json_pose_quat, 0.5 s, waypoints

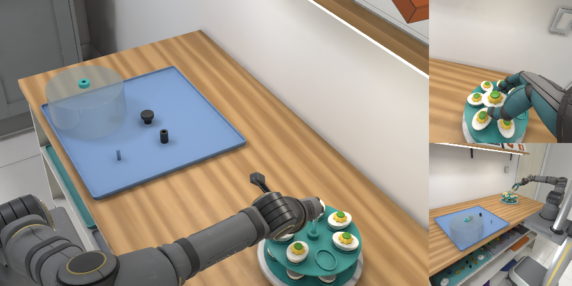R 556 -148 167, 13 56 -82, 97 -22 0, 33, tips 12 15 104, 20 60 106, 5 61 105. Base. Camera 12 -769 1021, 38 67 -64, 87 -50 0
{"arm": {"position": [0.556, -0.148, 0.167], "rotation": [0.190, -0.745, -0.594, -0.236], "gripper": 0.033, "thumb": [0.012, 0.015, 0.104], "index": [0.020, 0.060, 0.106], "middle": [0.005, 0.061, 0.105]}, "base": [0.000, 0.000, 0.000]}

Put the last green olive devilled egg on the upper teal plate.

{"arm": {"position": [0.589, -0.224, 0.113], "rotation": [0.186, -0.754, -0.584, -0.237], "gripper": 0.030, "thumb": [0.013, 0.017, 0.105], "index": [0.020, 0.059, 0.105], "middle": [0.005, 0.059, 0.105]}}
